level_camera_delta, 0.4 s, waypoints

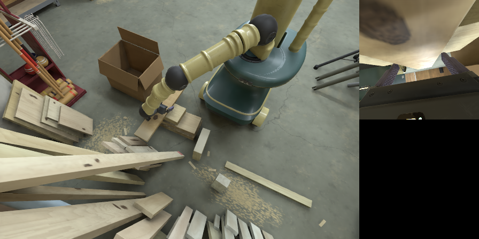R -96 973 679, 37 65 67, -87 -1 49, 110. Camera 1112, 0 87 50, 100 0 0

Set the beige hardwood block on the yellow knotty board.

R499442484491498509500
